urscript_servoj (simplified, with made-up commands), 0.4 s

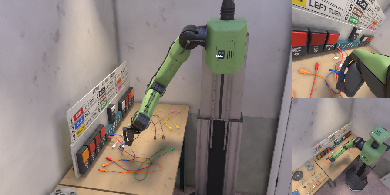R joints -9 32 92 -110 143, 263 -471 108, 4 -18 -98, -79 -60 7, 2, tips 18 34 106, 19 57 108, 7 46 62, -10 43 55. Torso joints 919. Base. Camera 1391 -20 877, -89 -26 -39, -26 96 -4
servoj([-0.1655, 0.5616, 1.6039, -1.9263, 2.4952])
rq_move(251)
set_thumb([0.018, 0.034, 0.106])
set_index([0.019, 0.057, 0.108])
set_middle([0.007, 0.046, 0.062])
set_ring([-0.010, 0.043, 0.055])
set_torso([0.919])
set_base([0.000, 0.000, 0.0000])

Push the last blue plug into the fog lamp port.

servoj([0.1249, 0.3961, 1.0747, -1.7911, 2.6204])
rq_move(255)
set_thumb([0.021, 0.052, 0.095])
set_index([0.022, 0.041, 0.097])
set_base([0.000, 0.000, 0.0002])
